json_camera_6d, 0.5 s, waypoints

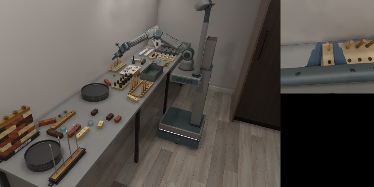R -293 -386 2318, -67 46 59, 40 -44 80, 22. Base. Camera 980, 3 -87 -50
{"arm": {"position": [-0.293, -0.386, 2.318], "rotation": [-0.626, -0.772, -0.111, 0.401, -0.441, 0.803], "gripper": 0.022}, "base": [0.000, 0.000, 0.000]}

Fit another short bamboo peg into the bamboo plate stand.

{"arm": {"position": [-0.330, -0.318, 2.372], "rotation": [-0.625, -0.773, -0.111, 0.401, -0.440, 0.803], "gripper": 0.022}, "base": [0.000, 0.000, 0.000]}
